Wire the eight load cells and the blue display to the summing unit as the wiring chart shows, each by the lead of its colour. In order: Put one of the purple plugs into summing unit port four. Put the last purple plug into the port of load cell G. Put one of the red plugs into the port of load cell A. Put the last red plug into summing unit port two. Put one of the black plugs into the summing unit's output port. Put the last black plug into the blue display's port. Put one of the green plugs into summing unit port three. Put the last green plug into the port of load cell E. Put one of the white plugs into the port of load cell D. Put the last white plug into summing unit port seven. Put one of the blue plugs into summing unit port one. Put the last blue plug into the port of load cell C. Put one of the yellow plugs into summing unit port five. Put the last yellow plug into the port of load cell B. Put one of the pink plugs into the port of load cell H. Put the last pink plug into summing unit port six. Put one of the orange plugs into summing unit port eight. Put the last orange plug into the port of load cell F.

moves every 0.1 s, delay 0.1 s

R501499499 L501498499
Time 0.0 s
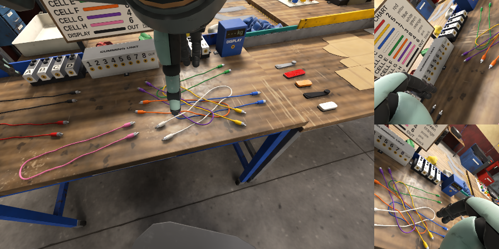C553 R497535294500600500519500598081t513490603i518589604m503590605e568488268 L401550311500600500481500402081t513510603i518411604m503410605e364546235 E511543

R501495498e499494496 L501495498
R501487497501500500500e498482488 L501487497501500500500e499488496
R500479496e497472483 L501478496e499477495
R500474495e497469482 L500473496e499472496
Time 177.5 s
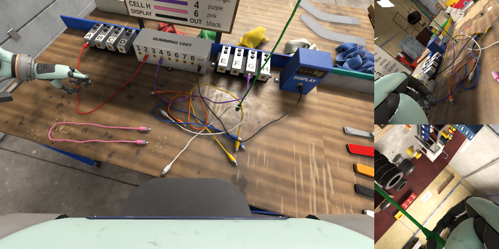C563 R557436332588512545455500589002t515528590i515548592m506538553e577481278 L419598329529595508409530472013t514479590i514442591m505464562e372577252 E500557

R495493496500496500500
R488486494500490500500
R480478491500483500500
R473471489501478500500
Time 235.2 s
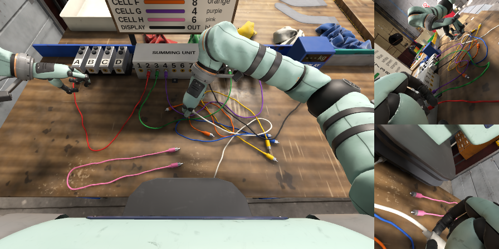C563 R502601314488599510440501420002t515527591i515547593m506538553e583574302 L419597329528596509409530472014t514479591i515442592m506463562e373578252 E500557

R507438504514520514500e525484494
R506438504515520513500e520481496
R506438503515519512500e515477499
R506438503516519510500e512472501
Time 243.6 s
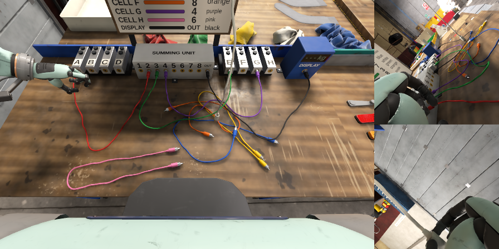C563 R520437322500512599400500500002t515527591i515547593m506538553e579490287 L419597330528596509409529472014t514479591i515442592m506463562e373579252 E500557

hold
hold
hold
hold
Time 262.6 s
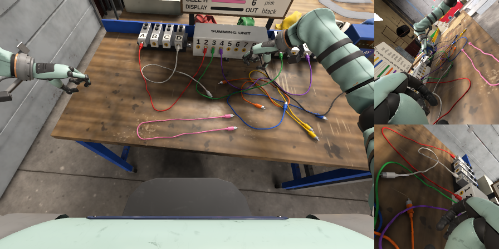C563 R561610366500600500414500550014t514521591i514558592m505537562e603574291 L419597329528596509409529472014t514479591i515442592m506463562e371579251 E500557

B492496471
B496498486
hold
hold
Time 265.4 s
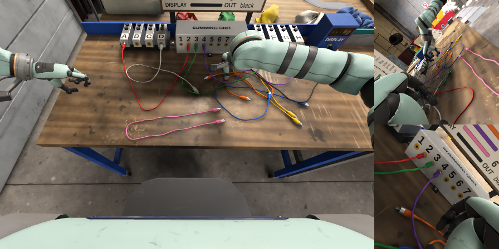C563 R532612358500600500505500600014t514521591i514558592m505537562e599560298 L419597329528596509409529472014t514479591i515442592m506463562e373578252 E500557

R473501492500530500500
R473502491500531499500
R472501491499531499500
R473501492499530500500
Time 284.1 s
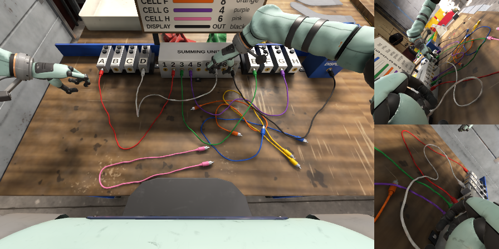C563 R528610358501600502400501503013t514521591i514558592m505536562e594550302 L419597329528596509409530472014t514479591i515442592m506463562e373578252 E500557

hold
R501499499
hold
B500496497
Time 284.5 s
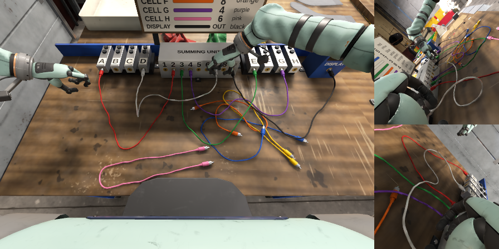C563 R528609356500600500400500503014t514521591i514558592m505536562e596550302 L419597329528596509409529472014t514479591i515442592m506463562e373578252 E500557

B500486490
R503499499500500500500 B500473480
B500460470
B500449462
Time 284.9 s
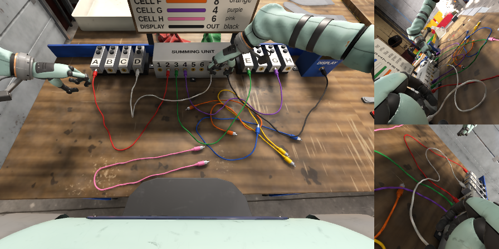C563 R530609356501600500400501503014t514521591i514558592m505536562e599550302 L421598329529595509409530472014t514479591i515442592m506463562e376578252 E500557

B500442457
B499441456
B499443457
B499449461
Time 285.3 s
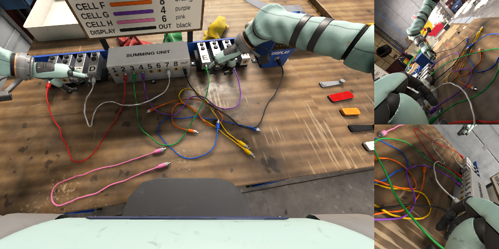C563 R528610356499600500400499503014t514521591i514558592m505536562e595549301 L419597329528596509408529472014t514479591i515442592m506463562e372578251 E500557

B499459469
B500471478
B500485489
hold
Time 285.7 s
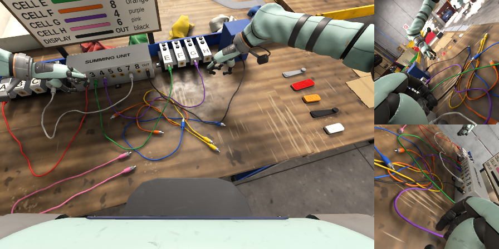C563 R527609356499600500400499503014t514521591i514558592m505536562e593549302 L418596329527596509408529472014t514479591i515442592m506463562e370578252 E500557

hold
hold
hold
hold
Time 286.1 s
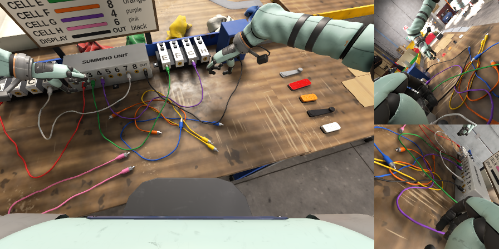C563 R528609356500600500400500503014t514521591i514558592m505536562e597549302 L419597329528595509409530472014t514479591i515442592m506463562e374578252 E500557

hold
hold
hold
R510496493500501502500
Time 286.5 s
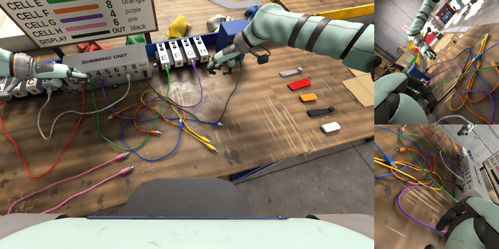C563 R528609356500600500400500503014t514521591i514558592m505536562e595550302 L419597329528596509409529472014t514479591i515442592m506463562e372578252 E500557

R524493486500502504500 L503499498
R538490480500502506500 L515501496500502502500
R547488476500502507500 L528504495499504504500
R549488474500503508500 L541507493499505505500
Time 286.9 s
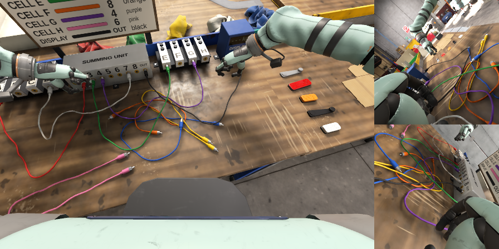C563 R538607351495600501400495505014t514521591i514558592m505536562e606549295 L422598329527596508408529473014t514479591i515442592m506463562e373579252 E500557

R549488474500503508500e536493459 L551510491499507505500
R549488474500503508500e531491459 L554511491499508506500
R548487474500503509500e527495458 L554511491499507506500
R548488474500503508500e523501458 L555512490499507506500
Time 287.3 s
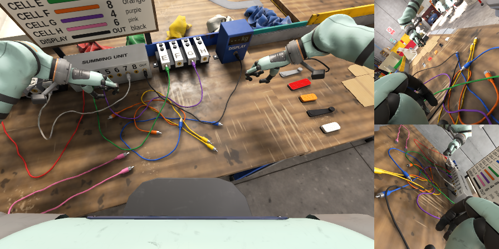C563 R558602340483599503402483510014t514521591i514558592m505536562e622546277 L441603326520598504404520482014t514479591i515442592m506463562e377582260 E500557

R546489475500503507500e518502461 L556511490499508506500
R536491480500502506500e512507470 L555511490500508506500
R525493486500501505500e507513480 L554511490500508506500
R513496493e503511490 L554512491500507506500
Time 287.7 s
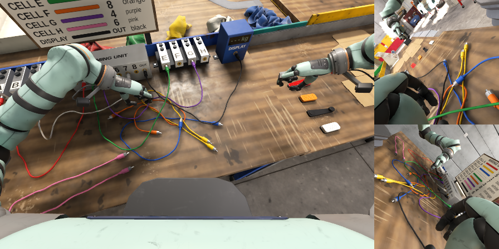C563 R576598331473596505405472514014t514521591i514558592m505536562e630546260 L465608322510599501401510493014t514479591i515442592m506463562e387586274 E500557

Re501505497 L551511492500507506500
R499499499 L540508493500506505500
L527505494500504503500
R499497498 L514501496
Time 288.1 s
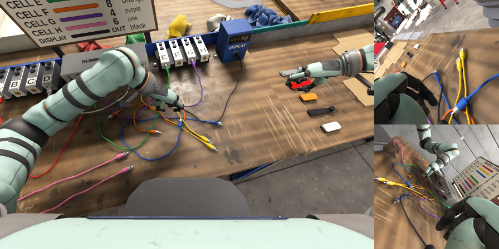C563 R579596329471595504406470514014t514521591i514558592m505536562e631548257 L486613318501600500400501503014t514479591i515442592m506463562e402588286 E500557

hold
hold
hold
hold
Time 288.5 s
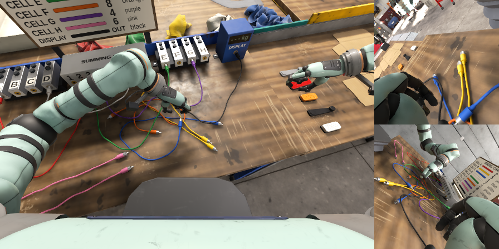C563 R579596328471596504406470514014t514521591i514558592m505536562e631548257 L490614318500600500400500505014t514479591i515442592m506463562e405589288 E500557

hold
R498499499
R497498499 L499499499
R498498499
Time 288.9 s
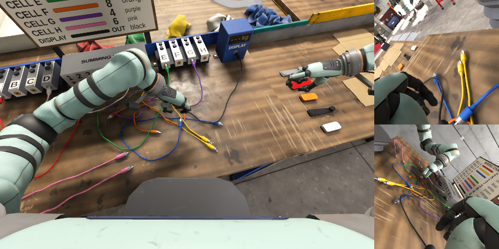C563 R579596328471595504406470514014t514521591i514558592m505536562e631548256 L490614318500600500400500505014t514479591i515442592m506463562e405589288 E500557

hold
hold
L503508496e506508494
L506517493501501500500e508514491
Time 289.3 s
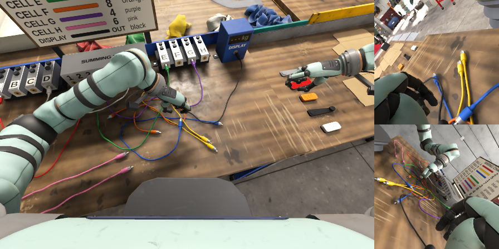C563 R579596329471596504406470514014t514521591i514558592m505536562e631548257 L490614318500600500400500505014t514479591i515442592m506463562e405589288 E500557

L506521491e507515490
L506523490500501500500e507516490
L504519493
L502515496
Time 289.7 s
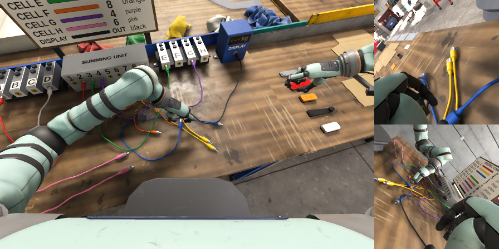C563 R579597329471596504406470514014t514521591i514558592m505536562e631549257 L493625314500600500400500506014t514479591i515442592m506463562e408596284 E500557

L500513498
L499512498
L499507499
hold
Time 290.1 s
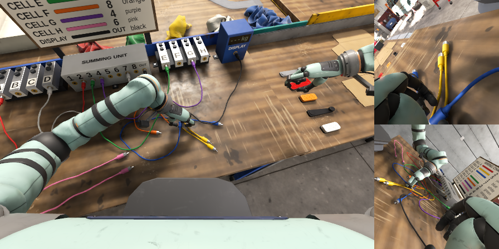C563 R579597329471596504406470514014t514521591i514558592m505536562e631549257 L494631314500600500400500506014t514479591i515442592m506463562e409599281 E500557

hold
Li500503500
Lt500497500i500505500
Li500505500
Lt500496500i500505500
Li501506500
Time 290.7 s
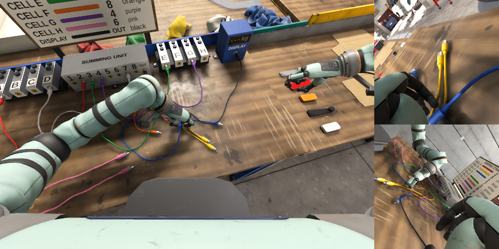C563 R579597329471596504406470514014t514521591i514558592m505536562e631549257 L494631314500600500400500506010t514477591i515446592m506463562e409600281 E500557

Lt501497500
Li501506500
Lt500501499i500501499
Lt500494496i501508495m500500499
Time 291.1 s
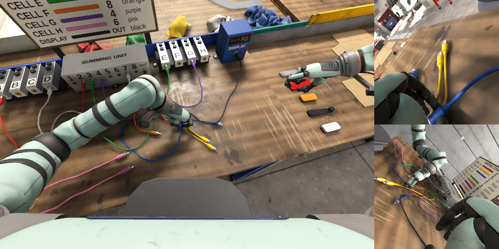C563 R579597329471596504406470514014t514521591i514558592m505536562e631549257 L494631314500600500400500506005t515475591i515451593m506463562e409600281 E500557

Lt501485492i503514490m500500497
Lt502480489i504518487
Li504517488m500500497
Lt502481489i504518487m500500497
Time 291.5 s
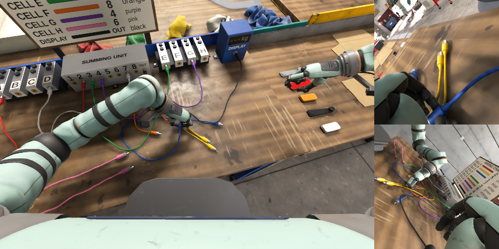C563 R579597329471596504406470514014t514521591i514558592m505536562e631549257 L494631314500600500400500506003t515473589i516453591m506463560e409600281 E500557

Lt503481490
Li504519487m500500497
L499497499i504519486
L499491499
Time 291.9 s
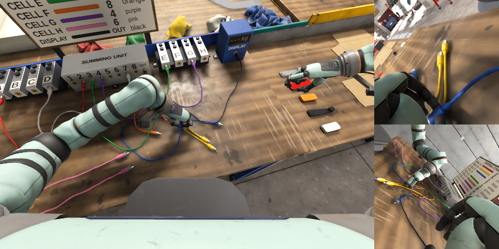C563 R579597329471596504406470514014t514521591i514558592m505536562e631549257 L494631314500600500400500506002t515472590i516452592m506463557e409600281 E500557

L499483499m500500498
L499475499
L499471499
L499473499m500499498
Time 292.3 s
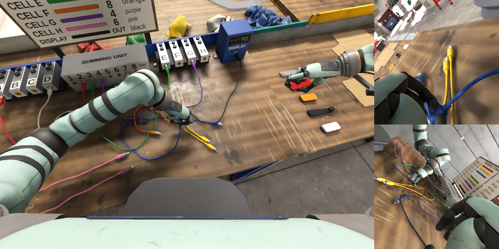C563 R579597329471596504406470514014t514521591i514558592m505536562e631549257 L494624314500600500400500506002t515472590i516453592m506463555e408596284 E500557

L500478499e501491508
L499487499
hold
hold
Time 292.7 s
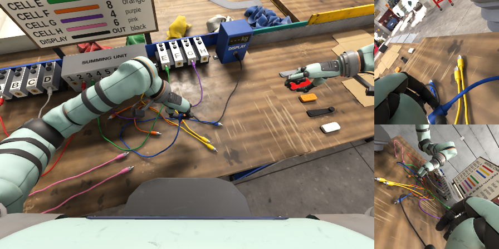C563 R579597329471595504406470514014t514521591i514558592m505536562e631549257 L494616314500600500400500506002t515472590i516453592m506462553e408592287 E500557

hold
L500485501504500500500
L500470504509499499500
R499498499 L500455506514499499500
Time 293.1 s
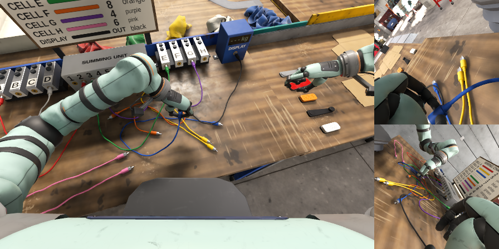C563 R579597329471596504406470514014t514521591i514558592m505536562e631549257 L494612315500600505400500506002t515472590i516453592m506462553e408591288 E500557

L501444508517499499500e500473519
L501439509519499499500e502469520
L501438509519499499500e503466520
L501437509519499499500e504463519
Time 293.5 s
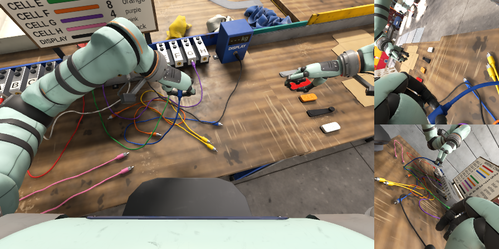C563 R579597329471595504406470514014t514521591i514558592m505536562e631549257 L495588320501595531400500504002t515472590i516453592m506462553e407579296 E500557

L501438509519499499500e505461517
L502438509519499499500e507461515
L502438509519499499500e508462513
L503439508518499499500e509462511
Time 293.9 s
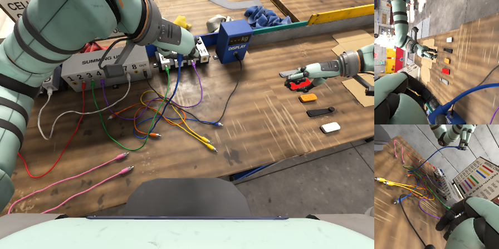C563 R579597329471596504406470514014t514521591i514558592m505536562e631549257 L496560325501583556400500503002t515472590i516453592m506462553e409562303 E500557

L503442507516500500500e511464509
L504447505514500500500
L504453504512500499500
L504455504511499499500
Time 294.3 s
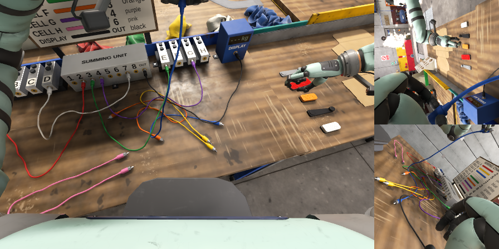C563 R579597329471596504406470514014t514521591i514558592m505536562e631549257 L498535329501568574400500502002t515472590i516453592m506462553e413545307 E500557

L505455503510499500500e513476503
L506455502510500500500
L506456502510500499500
L506456502510500499500
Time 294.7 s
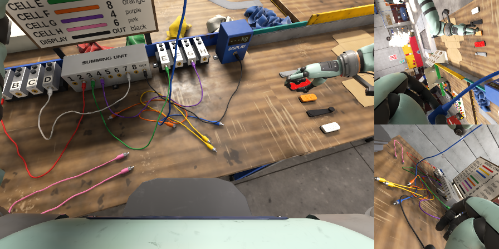C563 R579597329471596504406470514014t514521591i514558592m505536562e631549257 L501516331501556583400500501002t515472590i516453592m506462553e419533308 E500557

L506455502509500500500
L505455502509499500500e516479500
L505455502510500499500
L506455502510500499500
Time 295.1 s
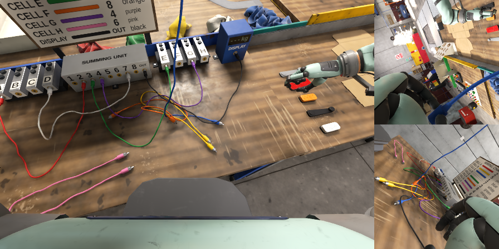C563 R579597329471596504406470514014t514521591i514558592m505536562e631549257 L504496333501545590400499501002t515472590i516453592m506462553e425522307 E500557

L506455502509500499500
L506455501509500499500
L505455501510499500500
L504456501509499500500e519482493
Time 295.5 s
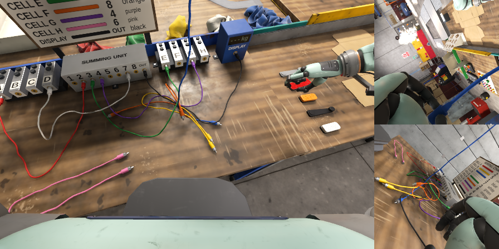C563 R579597329471596504406470514014t514521591i514558592m505536562e630549257 L507477335501532595400500501002t515472590i516453592m506462553e432512305 E500557

L503459501508500499500
L502466500507500499500
L500474499505500500500
L499478498504500500500
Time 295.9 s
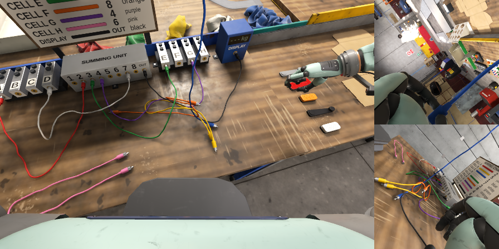C563 R579597329471596504406470514014t514521591i514558592m505536562e630549257 L509460336500523597400500500002t515472590i516453592m506462553e439504301 E500557

L499478498504500499500
L499478499504500499500
L500479499503500500500
L499479498503500500500
